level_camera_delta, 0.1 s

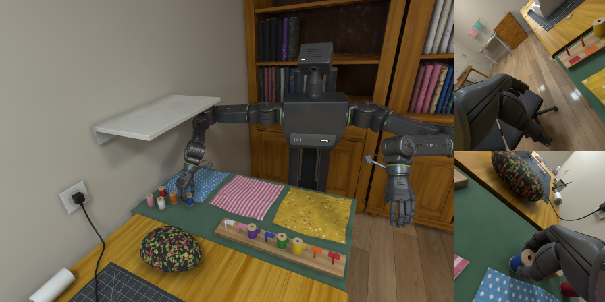R -220 634 846, 0 100 0, -60 0 -80, 24, tips 13 17 105, 20 53 105, 5 54 106, -8 34 50, -18 34 45. L 454 549 587, 0 100 0, 28 0 96, 81, tips 13 10 103, 18 -89 104, 3 -90 105, -11 -90 102, -24 -88 86. Base. Camera 673, -4 45 89, 100 9 0

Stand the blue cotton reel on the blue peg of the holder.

R500493500500500500485t501518496i499493497m499490496r500501498l500500499 L500500500 B500500500
